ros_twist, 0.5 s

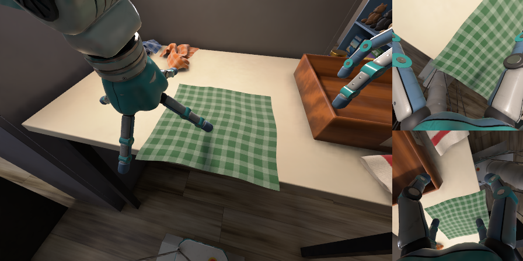R 387 -189 168, 0 -1 -100, -41 91 0, 118, tips 0 -66 123, 66 0 123, 0 66 123, -65 0 123. L 338 146 88, 27 0 -96, 96 -8 27, 126, tips 0 105 99, 104 0 100, 0 -104 100, -104 0 100. Base. Head 14 49. Camera 152 19 295, 64 16 -75, 25 -97 0

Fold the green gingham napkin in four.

right_twist: {linear: {x: 0.000, y: 0.000, z: 0.000}, angular: {x: 0.00, y: 0.00, z: 0.00}}
right_gripper: {position: 0.118}
right_thumb: {thumb_x: 0.000, thumb_y: 0.000, thumb_z: 0.000}
right_index: {index_x: 0.000, index_y: 0.000, index_z: 0.000}
right_middle: {middle_x: 0.000, middle_y: 0.000, middle_z: 0.000}
right_ring: {ring_x: 0.000, ring_y: 0.000, ring_z: 0.000}
left_twist: {linear: {x: -0.033, y: 0.030, z: -0.004}, angular: {x: -0.03, y: -0.08, z: 0.16}}
left_gripper: {position: 0.126}
left_thumb: {thumb_x: 0.000, thumb_y: 0.000, thumb_z: 0.000}
left_index: {index_x: 0.000, index_y: 0.000, index_z: 0.000}
left_middle: {middle_x: 0.000, middle_y: 0.000, middle_z: 0.000}
left_ring: {ring_x: 0.000, ring_y: 0.000, ring_z: 0.000}
cmd_vel: {linear: {x: 0.000, y: 0.000}, angular: {z: 0.000}}
head: {pan: 0.00, tilt: 0.00}
